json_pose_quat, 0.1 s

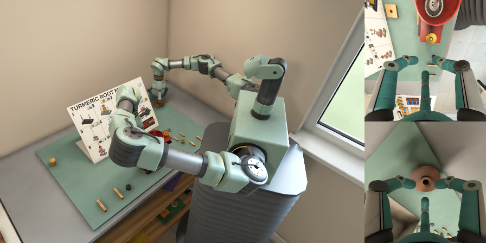R 563 -487 58, 1 0 -100, -100 9 -1, 42, tips 0 -29 132, 25 14 133, -25 14 132. L 499 49 222, 0 0 -100, -100 -5 0, 34, tips 0 25 146, 21 -13 146, -22 -12 146. Base. Camera 166 700 986, 14 -73 -67, -97 -25 6
{"right": {"position": [0.563, -0.487, 0.058], "rotation": [0.002, -0.675, 0.738, -0.002], "gripper": 0.042, "thumb": [0.000, -0.029, 0.132], "index": [0.025, 0.014, 0.133], "middle": [-0.025, 0.014, 0.132]}, "left": {"position": [0.499, 0.049, 0.222], "rotation": [0.002, 0.723, -0.691, 0.000], "gripper": 0.034, "thumb": [0.000, 0.025, 0.146], "index": [0.021, -0.013, 0.146], "middle": [-0.022, -0.012, 0.146]}, "base": [0.000, 0.000, 0.000]}

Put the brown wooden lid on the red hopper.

{"right": {"position": [0.563, -0.487, 0.041], "rotation": [0.001, -0.675, 0.738, -0.002], "index": [0.025, 0.015, 0.133], "middle": [-0.026, 0.014, 0.132]}, "left": {"index": [0.021, -0.013, 0.147], "middle": [-0.021, -0.013, 0.146]}}
